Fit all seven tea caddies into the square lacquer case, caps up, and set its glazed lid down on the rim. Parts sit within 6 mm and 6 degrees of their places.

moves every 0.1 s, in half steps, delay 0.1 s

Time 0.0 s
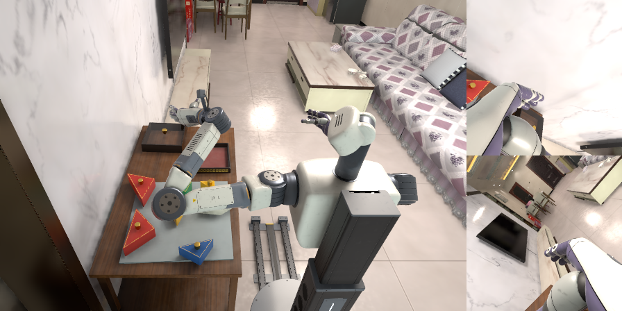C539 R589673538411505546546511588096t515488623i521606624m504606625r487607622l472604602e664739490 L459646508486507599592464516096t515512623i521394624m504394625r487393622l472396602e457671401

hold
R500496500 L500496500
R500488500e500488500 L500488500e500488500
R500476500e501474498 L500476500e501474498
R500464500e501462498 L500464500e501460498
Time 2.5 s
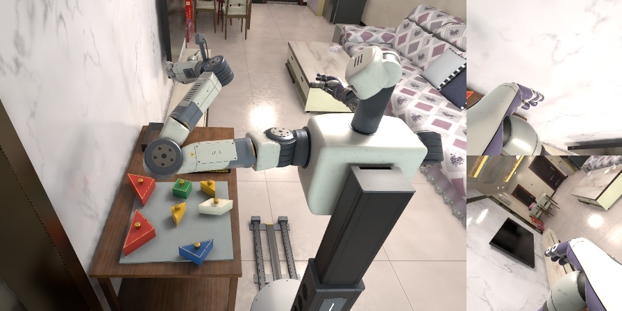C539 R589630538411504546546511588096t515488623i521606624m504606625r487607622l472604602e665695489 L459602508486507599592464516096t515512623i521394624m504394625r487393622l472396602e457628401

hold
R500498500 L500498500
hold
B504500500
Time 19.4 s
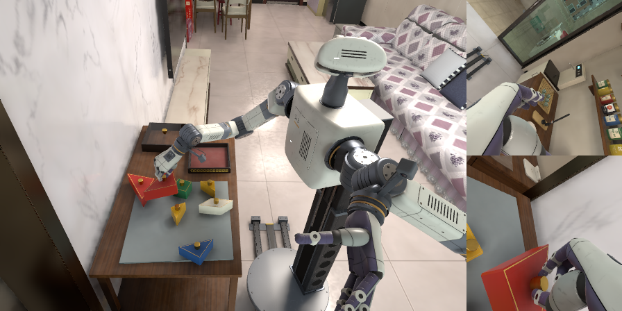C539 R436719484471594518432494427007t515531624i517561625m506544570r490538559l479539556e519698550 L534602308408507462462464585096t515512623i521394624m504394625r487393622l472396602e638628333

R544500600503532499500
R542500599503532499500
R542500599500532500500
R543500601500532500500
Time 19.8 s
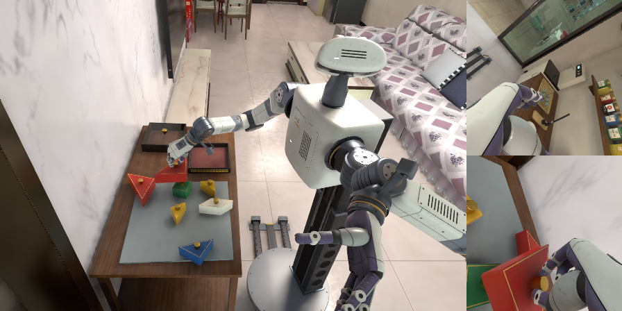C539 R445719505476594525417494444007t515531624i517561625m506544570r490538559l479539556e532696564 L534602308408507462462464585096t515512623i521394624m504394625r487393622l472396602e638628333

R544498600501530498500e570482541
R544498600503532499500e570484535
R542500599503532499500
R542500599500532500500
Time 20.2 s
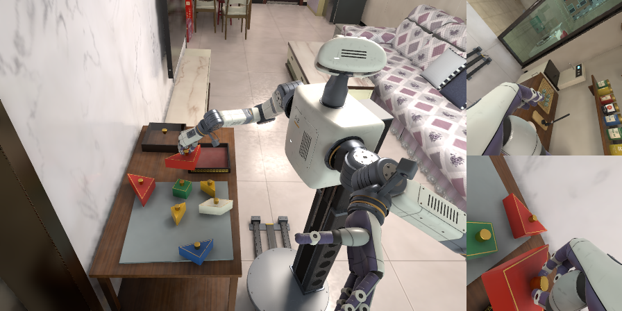C539 R454719524482594529408494462007t515531624i517561625m506544570r490538559l479539556e548692573 L534602308408507462462464585096t515512623i521394624m504394625r487393622l472396602e638628333

R543500601500532500500
R544500600503532499500
R542500599503532499500
R542502599500532500500
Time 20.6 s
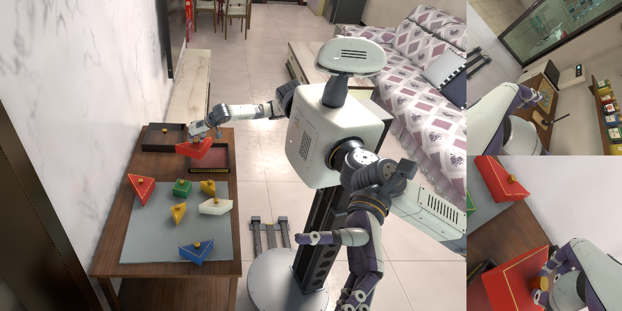C539 R464719548490594533401494488007t515531624i517561625m506544570r490538559l479539556e563689577 L534602308408507462462464585096t515512623i521394624m504394625r487393622l472396602e638628333

R542508599500530500500
R540520589503528499500
R533532578503524499500
R522536552500516500500
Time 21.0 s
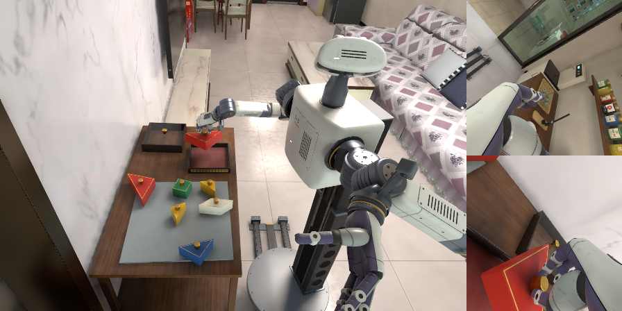C539 R473721569498594534401494510007t515531624i517561625m506544570r490538559l479539556e576689575 L534602308408507462462464585096t515512623i521394624m504394625r487393622l472396602e638628333

R513536531500510500500
R506526513
R501512503
hold
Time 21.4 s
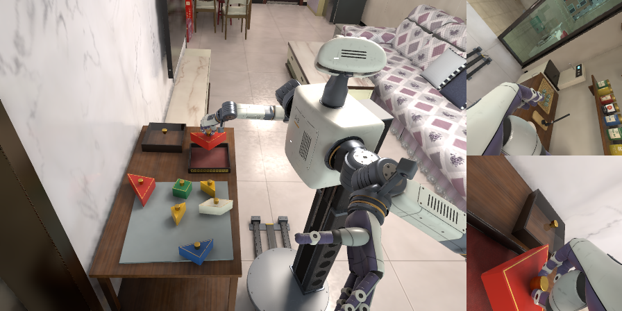C539 R476728577501594534402494518007t515531624i517561625m506544570r490538559l479539556e581690572 L534602308408507461461464585096t515512623i521394624m504394625r487393622l472396602e638628333

R501500498
hold
hold
R501504498500502500500
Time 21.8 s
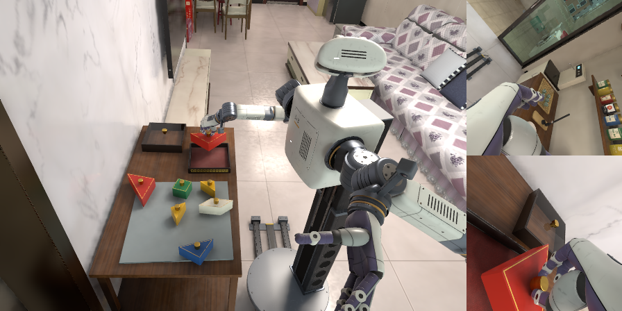C539 R476729577501594534402494518007t515531624i517561625m506544570r490538559l479539556e581691572 L534602308408507461461464585096t515512623i521394624m504394625r487393622l472396602e638628333

R503510497
R505520498501502503500
R504526500501502503500
R503528499500502500500
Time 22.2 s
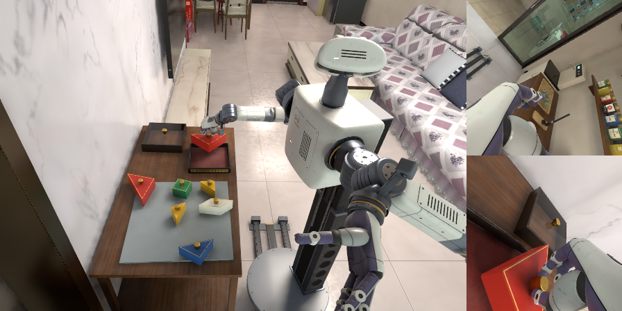C539 R477731577501594534402494519007t515531624i517561625m506544570r490538559l479539556e582692571 L534602308408507461461464585096t515512623i521394624m504394625r487393622l472396602e638628333

R501524498
R500522500e501502498
R499520502
R499520504
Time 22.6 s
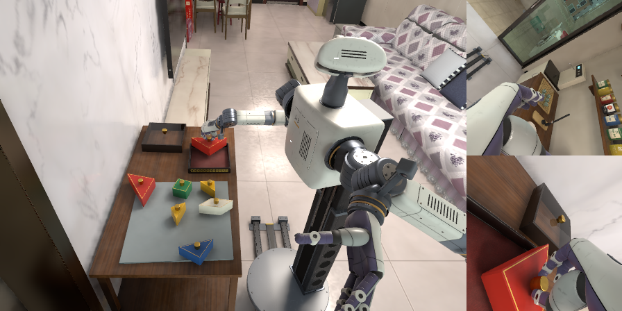C539 R477737577501594535402493520007t515531624i517561625m506544570r490538559l479539556e582693569 L534602308408507461461464585096t515512623i521394624m504394625r487393622l472396602e638628332

R499518502
R500512500
R502506501
hold
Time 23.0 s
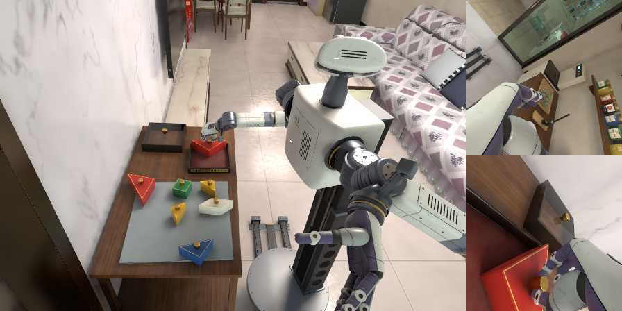C539 R477741578501594535402493520007t515531624i517561625m506544570r490538559l479539556e582694568 L534602308408507461461464585096t515512623i521394624m504394625r487393622l472396602e638628332

hold
R500500500
hold
Rt502522492i502479491
Rt501508498i501493498
Rt500499500i500501500
R500498500t501497500i501503500
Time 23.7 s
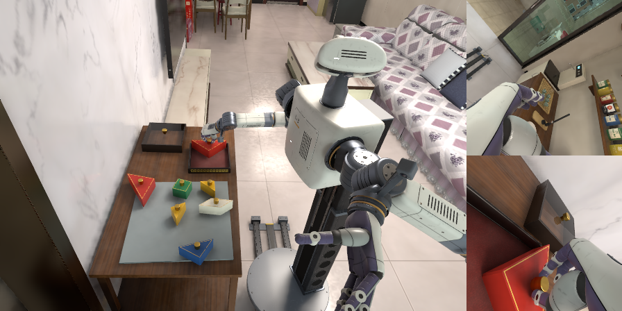C539 R477741578501594535402493520008t514530624i516562625m506544570r490538559l479539556e583694568 L534602308408507461461464585096t515512623i521394624m504394625r487393622l472396602e638628332

Rt501496500i501505500
R500498500t500484500i500516500m500500502r500500502l500500502
R500494500t500486500i499514500r500501505
R499478497t500491500m500500504
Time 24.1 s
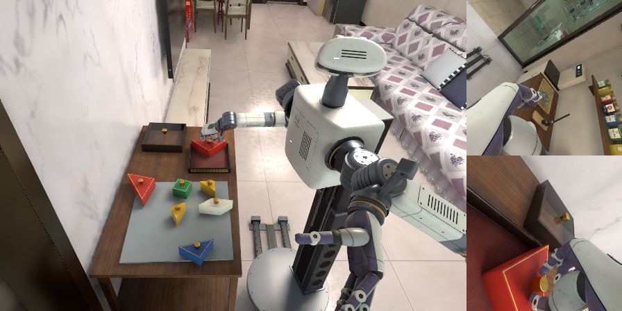C539 R477741578501594535402493520023t515520625i517573625m506544571r490538560l479539557e582694568 L534602308408507461461464585096t515512623i521394624m504394625r487393622l472396602e638628332

R496460494500498500500i499502500l500500502
R483450483500490500500i499500500
R470452467500484500500r500501501
R453466446500474500500r500501501
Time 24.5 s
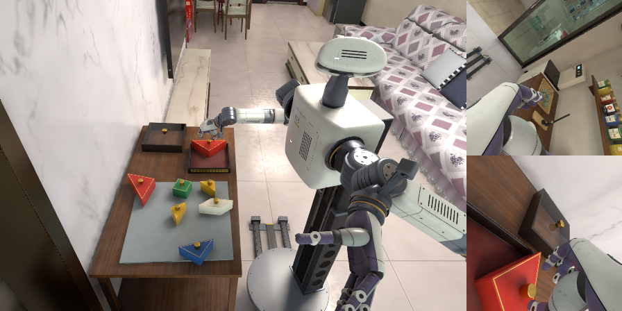C539 R475733575499594535401493516031t515515624i515578625m506544574r490539564l478539559e581692571 L534602308408507461461464585096t515512623i521394624m504394625r487393622l472396602e638628332

R439484432500466500500
R429494424500462500500r500501501e429486526
R428498422500462500500
R428500422498460499500
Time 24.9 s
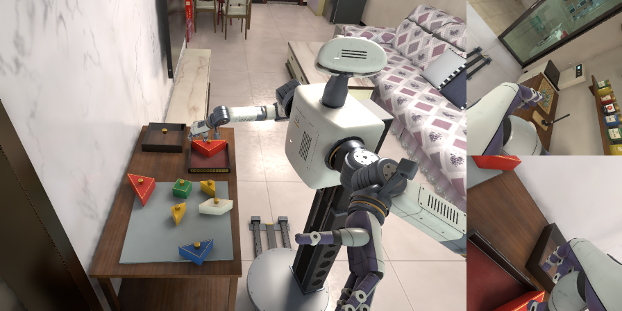C539 R461729560491594534401493491031t515515624i515578625m506544574r490540565l478539559e569690575 L534602308408507461461464585096t515512623i521394624m504394625r487393622l472396602e638628332

R430500422498460499500
R430500422500460500500
R428500422499462502500
R428500422497462501500
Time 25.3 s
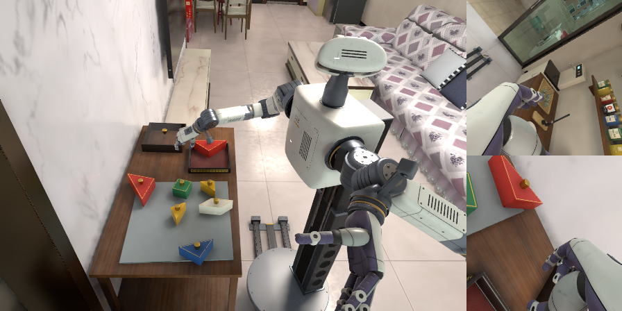C539 R446729544482594530407494463031t515515624i515578625m506544574r490540566l478539559e552687578 L534602308408507461461464585096t515512623i521394624m504394625r487393622l472396602e638628333

R430500422498460499500
R430498422498460499500
R428498422499460502500
R428500422499460502500
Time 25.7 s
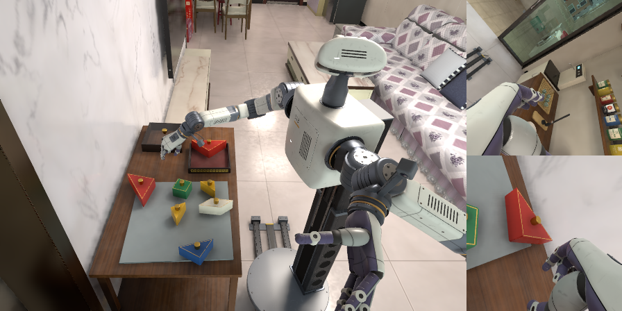C539 R431729527475594524421495439031t515515624i515578625m506544574r490540566l478539559e534686574 L534602308408507461461464585096t515512623i521394624m504394625r487393622l472396602e638628333

R428500422498460499500
R428500422498462499500
R430500422499462502500
R436502429499464502500
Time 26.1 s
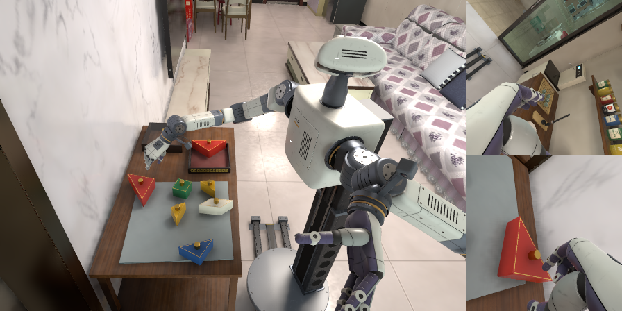C539 R415729510470594515442495419031t515515624i515578625m506544574r490540566l478539559e516687563 L534602308408507461461464585096t515512623i521394624m504394625r487393622l472396602e638628333

R443504438500468500500
R460512456500478500500
R476520473499488502500
R493522491499494502500
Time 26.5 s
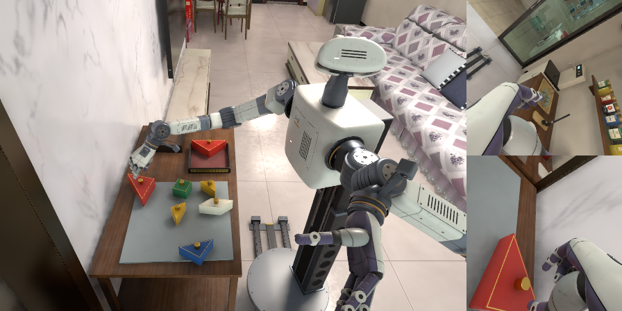C539 R405730498467594509458495409031t515515624i515578625m506544574r490540566l478539559e503686549 L534602308408507461461464585096t515512623i521394624m504394625r487393622l472396602e638628333

R498514499
hold
R500502500
hold
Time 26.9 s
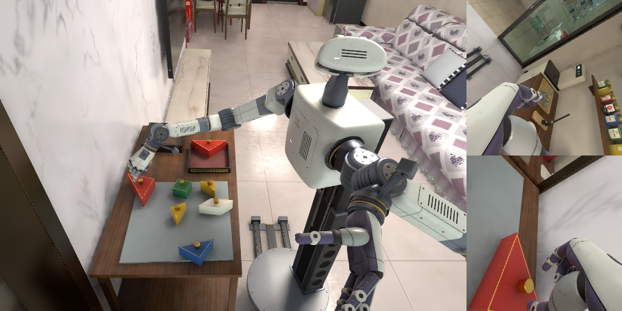C539 R404734497466594508461494408031t515515624i515578625m506544574r490540566l478539559e503687546 L534602308408507461461464585096t515512623i521394624m504394625r487393622l472396602e638628333

hold
R500504500t500505500i500495500
R500508500
R500516500t500505500
R500524500t500504500i500496500
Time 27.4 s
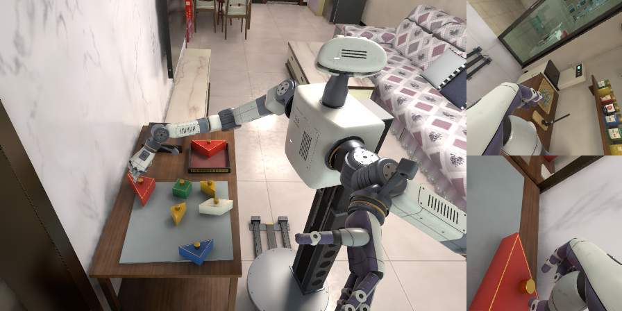C539 R404735497466594508461494408026t515518625i515575625m506544574r490540566l478539559e503687546 L534602308408507461461464585096t515512623i521394624m504394625r487393622l472396602e638628333

R500530500t500504500i500496500
R500528500t500504500i500496500
R500520500t500504500i500496500
R500512500t500505500i500496500
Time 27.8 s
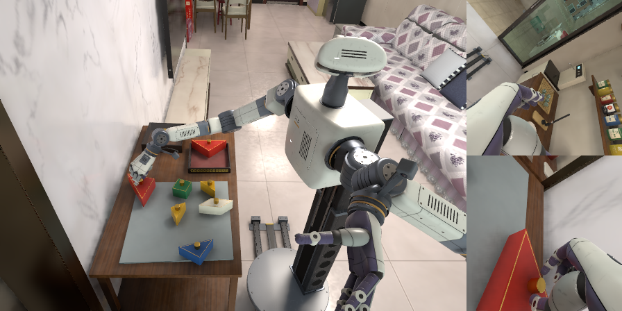C539 R404741497466594508461494408019t515523625i515570625m506544574r490540566l478539559e503688544 L534602308408507461461464585096t515512623i521394624m504394625r487393622l472396602e638628333

Rt500505500i500496500
Rt500505500i500496500
Rt499500500i500496500
Rt500499500i500496500
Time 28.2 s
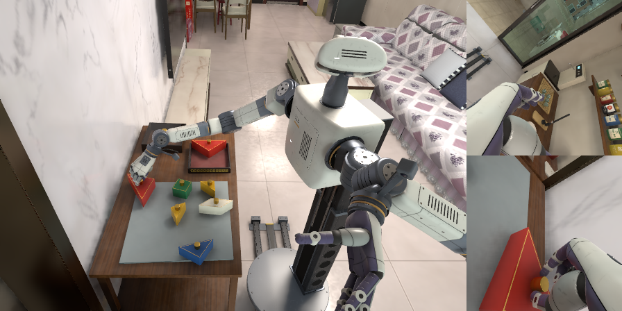C539 R404742497466594508461494408012t515528625i516566625m506544574r490540566l478539559e503689544 L534602308408507461461464585096t515512623i521394624m504394625r487393622l472396602e638628333

Ri500495500
Ri500495500
Rt500506499i500495499
Rt501518495i502485494m500500498r500500498l501500498
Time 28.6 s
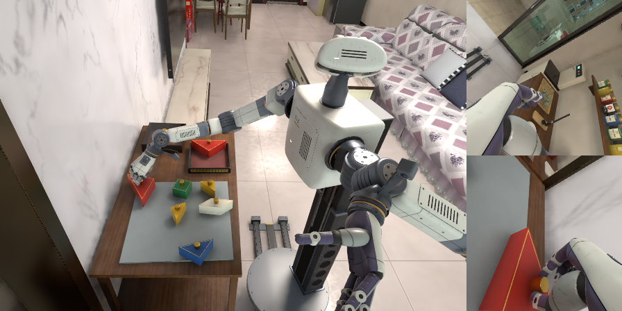C539 R404742497466594508461494408011t515527625i515561626m506544574r490540566l478539559e503689544 L534602308408507461461464585096t515512623i521394624m504394625r487393622l472396602e638628333

Rt502523493i504481492m500500497r499498495
hold
Ri503481492r500498495l500500499
hold
hold
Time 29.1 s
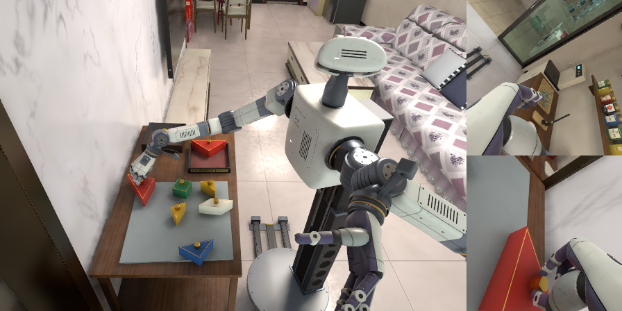C539 R404742497466594508461494408008t516529624i517560625m506544571r490538561l479539557e503689544 L534602308408507461461464585096t515512623i521394624m504394625r487393622l472396602e638628333

hold
hold
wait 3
R500496500
R504488501
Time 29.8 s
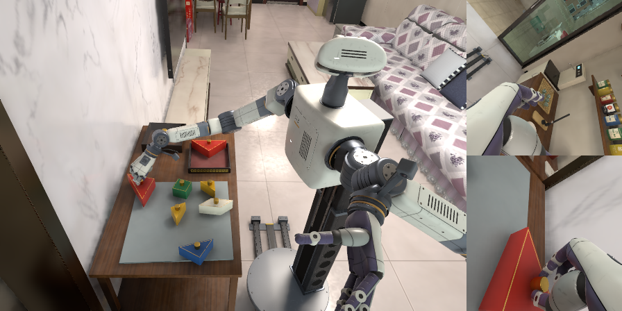C539 R404742497466594508461494408008t515529624i516560625m506544571r490538559l479539557e503689544 L534602308408507461461464585096t515512623i521394624m504394625r487393622l472396602e638628333

R509472510500502500500
R520458521500506500500
R537448536500510500500
R550440552500512500500
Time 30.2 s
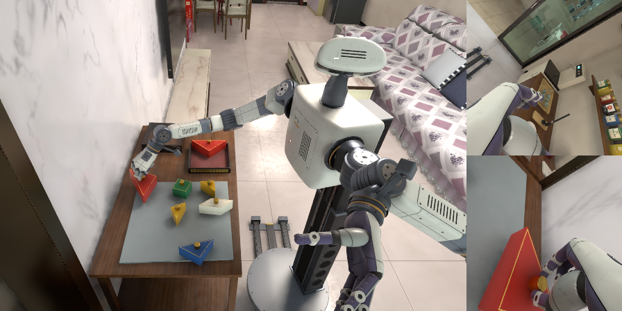C539 R407736500467594509458494409007t515529624i516560625m506544571r490538559l479539557e505688548 L533602308408507461462464585096t515512623i521394624m504394625r487393622l472396602e638628333

R559438562500516500500
R562444566498516499500
R565456569499516497500e565472575
R568464572501518498500
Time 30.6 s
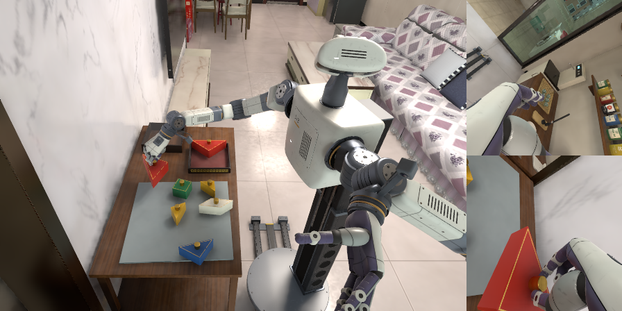C539 R418725512467594512450494414007t515529624i516560625m506544571r490538559l479539557e516684565 L534602308408507462462464585096t515512623i521394624m504394625r487393622l472396602e638628333

R570480573500520500500
R571490576500518500500
R570498573501518498500
R569498571500518500500e575454549
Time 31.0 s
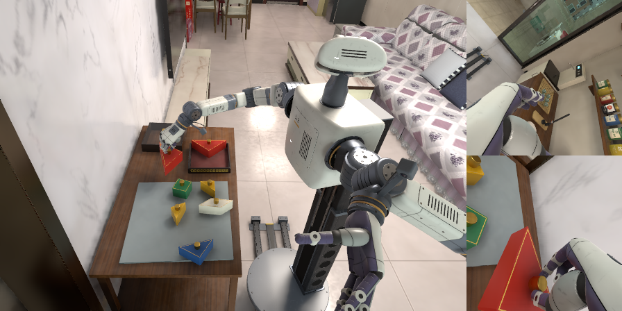C539 R434720530470594517437494422007t515529624i516560625m506544571r490538559l479539557e531674581 L534602308408507462462464585096t515512623i521394624m504394625r487393622l472396602e638628333

R569500569500518500500e587484531
R572500574501518498500e596500519
R571500576501518498500
R569500575500518500500
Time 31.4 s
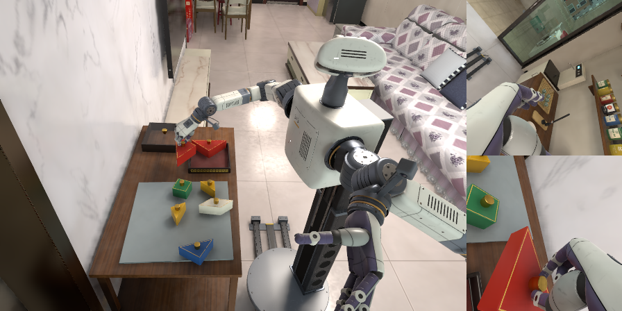C539 R449720545472594520428494431007t515529624i516560625m506544571r490538559l479539557e549669589 L534602308408507462462464585096t515512623i521394624m504394625r487393622l472396602e638628333

R558500564502516501500
R546500551503514499500
R530500533
R515500517501504498500
